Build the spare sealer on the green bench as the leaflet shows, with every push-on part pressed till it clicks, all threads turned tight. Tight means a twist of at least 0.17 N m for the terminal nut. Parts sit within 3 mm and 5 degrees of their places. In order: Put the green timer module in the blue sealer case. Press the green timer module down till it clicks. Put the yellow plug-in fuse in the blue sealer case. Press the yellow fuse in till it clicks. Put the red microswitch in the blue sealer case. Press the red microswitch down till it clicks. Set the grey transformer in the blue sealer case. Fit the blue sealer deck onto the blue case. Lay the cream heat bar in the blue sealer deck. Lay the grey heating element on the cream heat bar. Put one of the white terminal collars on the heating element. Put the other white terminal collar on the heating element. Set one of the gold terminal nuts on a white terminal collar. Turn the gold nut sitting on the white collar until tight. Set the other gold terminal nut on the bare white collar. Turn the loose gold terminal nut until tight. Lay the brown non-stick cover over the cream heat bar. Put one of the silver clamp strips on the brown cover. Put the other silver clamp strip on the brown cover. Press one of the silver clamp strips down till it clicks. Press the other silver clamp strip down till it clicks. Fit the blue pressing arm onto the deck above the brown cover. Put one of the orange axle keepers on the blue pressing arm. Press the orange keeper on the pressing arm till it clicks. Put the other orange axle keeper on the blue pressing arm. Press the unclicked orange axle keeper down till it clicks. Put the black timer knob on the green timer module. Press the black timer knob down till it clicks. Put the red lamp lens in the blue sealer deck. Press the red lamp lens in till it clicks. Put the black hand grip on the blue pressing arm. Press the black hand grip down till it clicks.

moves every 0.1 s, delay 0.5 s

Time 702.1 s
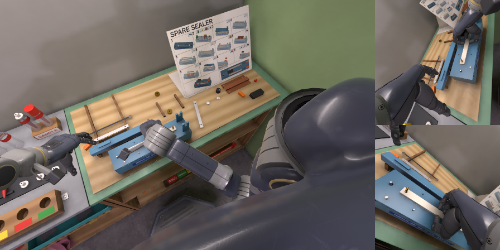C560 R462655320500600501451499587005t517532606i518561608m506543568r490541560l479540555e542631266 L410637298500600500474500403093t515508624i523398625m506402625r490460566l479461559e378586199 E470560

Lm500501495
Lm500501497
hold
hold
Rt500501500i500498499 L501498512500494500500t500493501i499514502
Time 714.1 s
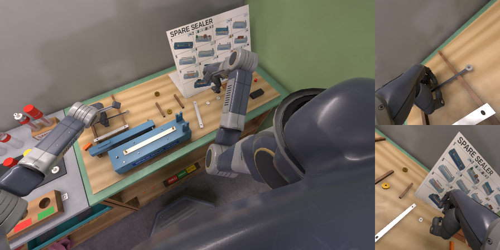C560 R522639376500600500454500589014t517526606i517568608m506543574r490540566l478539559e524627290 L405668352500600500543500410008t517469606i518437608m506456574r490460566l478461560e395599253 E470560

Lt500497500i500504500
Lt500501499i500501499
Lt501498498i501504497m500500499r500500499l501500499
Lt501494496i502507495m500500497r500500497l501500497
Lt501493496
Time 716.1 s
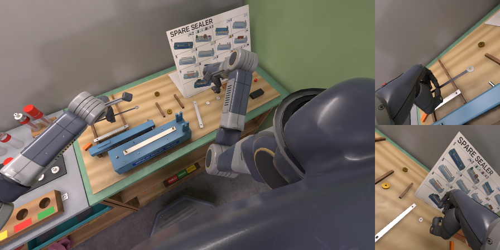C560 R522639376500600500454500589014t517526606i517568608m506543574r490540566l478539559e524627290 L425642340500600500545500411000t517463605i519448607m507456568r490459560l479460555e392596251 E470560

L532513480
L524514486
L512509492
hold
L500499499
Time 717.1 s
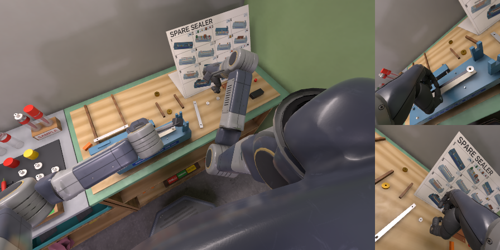C560 R522640376500600500454500589014t517526606i517568608m506543574r490540566l478539559e523627290 L461647319500600500549500413000t517463605i519448607m507456568r490459560l479460555e406605258 E470560

L499507499
L500504499
L500501499
hold
hold
hold
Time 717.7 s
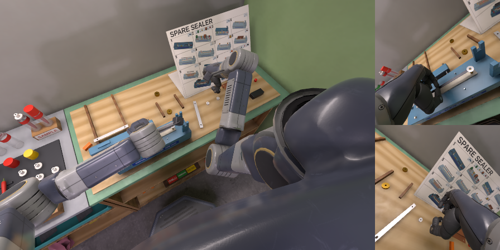C560 R522640376500600500454500589014t517526606i517568608m506543574r490540566l478539559e523627290 L460649320499600500552500415000t517463605i519448607m507456568r490459560l479460555e407606258 E470560

L500503499
L500506499
L500507499
L500506499
L500504498
Le499497502
L500499499
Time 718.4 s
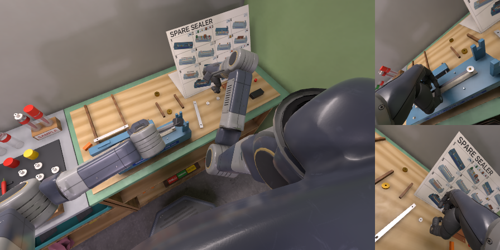C560 R522640376500600500454500589014t517526606i517568608m506543574r490540566l478539559e523627290 L460650320500600500552500415000t517463605i519448607m507456568r490459560l479460555e407606257 E470560

hold
hold
hold
hold
hold
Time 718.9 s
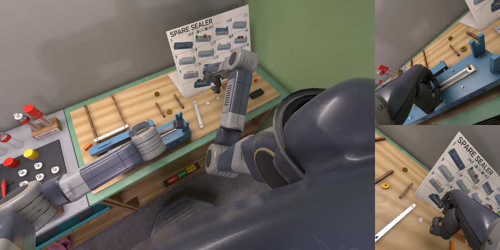C560 R522640376500600500454500589014t517526606i517568608m506543574r490540566l478539559e523627290 L460653320500600500552500415000t517463605i519448607m507456568r490459560l479460555e407607257 E470560

hold
R500514499t500501500i500499500 Lt501499500i500501500
R500530498 L499499498t500501500i500501500
R500541498 Lt500502500i500498500
R500544498 L500498499t500503500i500497500
R500540498 L500489499t500504501i499495500
R500530498 L497479499500501500500t500507502i499490500m500500502r500500501l500500501
R500515499 L483479501500506500500t500504500r500501503l500500502
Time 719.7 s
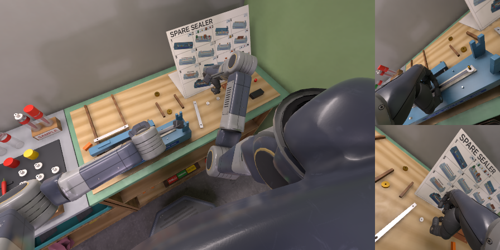C560 R522644376500600500454500589014t517526606i517568608m506543574r490540566l478539559e524628289 L460653320500600500552500415000t517463605i519448607m507456568r490459560l479460555e407607257 E470560

R499504499 L467485504500511500500t500502500i499494500m500501503r500501504
L456490505500514500500m500500504r500501503l500500502e462484473
L452493506500516500500r500500502l500500502
L450493506500517500500r500500502
L450493506500517499500
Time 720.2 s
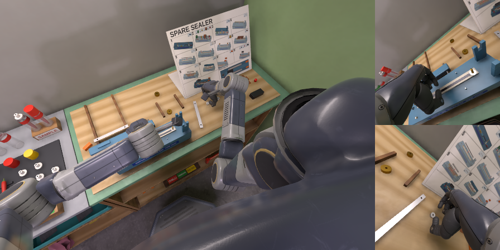C560 R522664376500600499454501589013t517527606i517567608m506543574r490540566l478539559e527630280 L459647320500600500550500414006t517469606i518441607m507457569r490459561l479460555e406606257 E470560

L450493506500517500500l500501501e473476469
L450494506500517500500e477473475
L451494506500517500500e482474479
L451494507500517500500l501500500e486476484
L451494507500517500500
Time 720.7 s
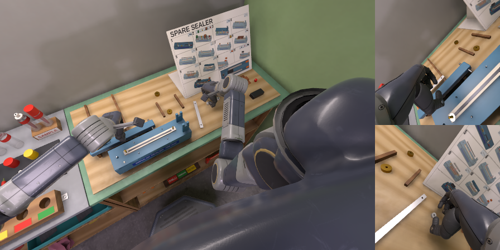C560 R522664376500600500454500589013t517527606i517567608m506543574r490540566l478539559e528630280 L434642324499600500524500403008t517470606i518437607m507457574r490460565l478460558e388597243 E470560

R501500499 L453493506501517499500
L462494505501514499500
L473496503500510500500
L487498501500506501500
hold
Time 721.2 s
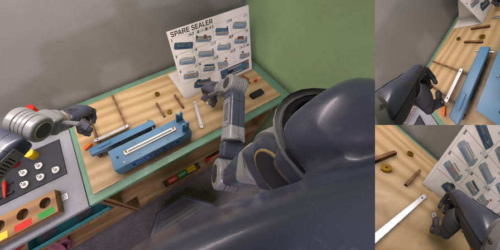C560 R522664376500600500454500589013t517527606i517567608m506543574r490540566l478539559e528630280 L407639328499600499492499400008t517470606i518437607m507457574r490460566l479461559e376584230 E470560

L501499499
L501499499500500500500
hold
R500501499
R501507500
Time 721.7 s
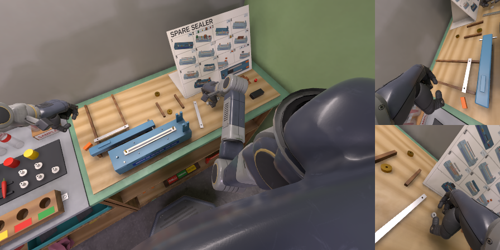C560 R522664376500600500454500589013t517527606i517567608m506543574r490540566l478539559e528630279 L391637330500600500474500404008t517470606i518437607m507457574r490460566l479461559e375581228 E470560

R502513500
R502513500
R501510499
R501505499
hold
hold
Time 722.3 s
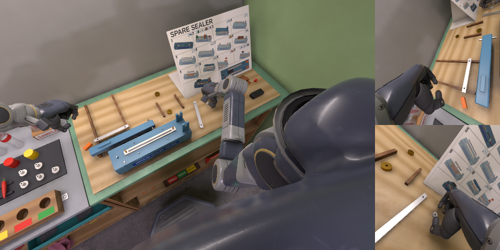C560 R522667376500600500454500589013t517527606i517567608m506543574r490540566l478539559e528630279 L391637330500600500474500404008t517470606i518437607m507457574r490460566l479461559e375581228 E470560

Rt500504500i500495500
hold
Rt500504500
Rt500503500i500495500
Ri500495500
Rt500502500
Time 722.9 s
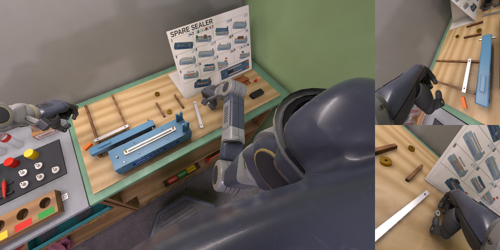C560 R522670376500600500454500589013t517527606i517567608m506543574r490540566l478539559e528630279 L391637330500600500474500404008t517470606i518437607m507457574r490460566l479461559e375581228 E470560

Rt500503500i500495500
Rt500500499i500499499l501500500
Rt501502498i501497498m500500498r500501498l501500499
Rt501504497i501496497m500500497r500500497l501500497
R500495499t501504498m500500497
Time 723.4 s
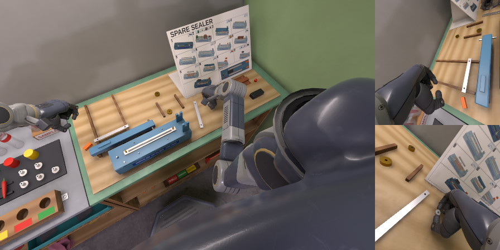C560 R522670376500600500454500589005t517532607i518560608m506543574r490540566l478539559e528630279 L391637330500600500474500404008t517470606i518437607m507457574r490460566l479461559e375581228 E470560

R500485499t501504498i501495498m500500497r500500497
R495475496t500504499m500500497r500500497l501501498
R487467489m500500497l501501498
R480463482500499500500i500495498m500500497r500500497l500501498
R476462478m500500497l500500498
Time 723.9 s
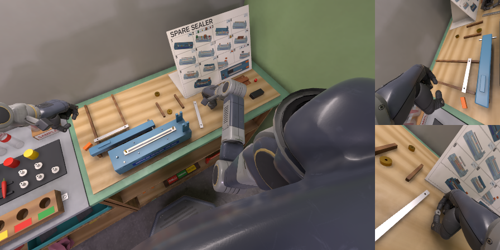C560 R522670376500600500454501589003t518533606i519559607m506543571r490540564l479539557e528630278 L391637330500600500474500404008t517470606i518437607m507457574r490460566l479461559e375581228 E470560

R474462477
R473462476t501505498i501495498m500500497r500501497l500501498
R471464475
R469468474500499501500
R468473472m500501499r500501499l500501499
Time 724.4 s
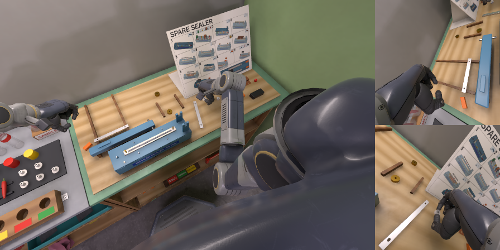C560 R516654370500600500454500589002t517533606i518558607m506543567r490540560l479540554e529631277 L391637330500600500474500404008t517470606i518437607m507457574r490460566l479461559e375581228 E470560

R466478469499499500500
R463484468
R462489467m500501499r499501499
R462495467
R462500467500499500500
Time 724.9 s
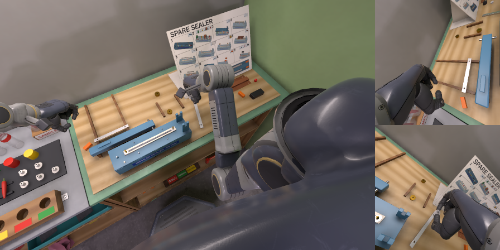C560 R499635357500600501453499588002t517534606i518558607m506543564r490541557l478541552e528631275 L391637330500600500474500404008t517470606i518437607m507457574r490460566l479461559e375581228 E470560

R463504467
R464508468500499501500
R466511470
R467512471
R468514472
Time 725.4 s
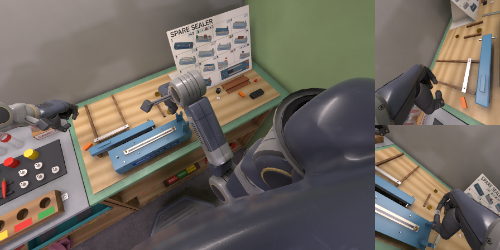C560 R478629339500600500452500588003t517534606i519558607m506545562r490542556l478542551e528631274 L391637330500600500474500404008t517470606i518437607m507457574r490460566l479461559e375581229 E470560

R470516474499499500500
R472518475
R473519476e494500496
R475518478
R479515480
